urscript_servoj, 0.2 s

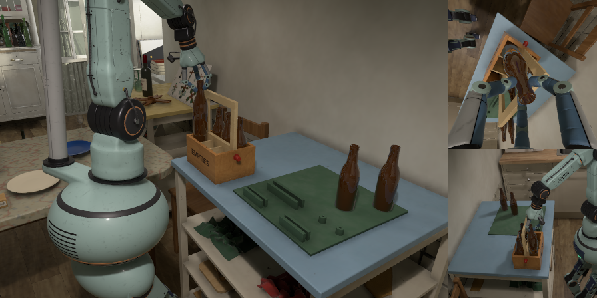R joints -7 -11 121 -12 50 36, 379 7 312, 25 -11 -96, 88 -38 28, 24, tips 0 -19 146, 18 10 145, -17 9 145. Torso joints 292. Base. Camera -635 -735 596, 78 49 -39, 53 -85 1
servoj([-0.1168, -0.1840, 2.1072, -0.2026, 0.8700, 0.6358])
rq_move(212)
set_thumb([0.000, -0.019, 0.146])
set_index([0.018, 0.010, 0.145])
set_middle([-0.017, 0.009, 0.145])
set_torso([0.292])
set_base([0.000, 0.000, 0.0000])

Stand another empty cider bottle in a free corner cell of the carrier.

servoj([-0.1236, -0.1796, 2.1331, -0.2290, 0.8310, 0.6647])
rq_move(239)
set_thumb([0.000, -0.009, 0.141])
set_index([0.004, 0.002, 0.139])
set_middle([-0.005, 0.003, 0.139])
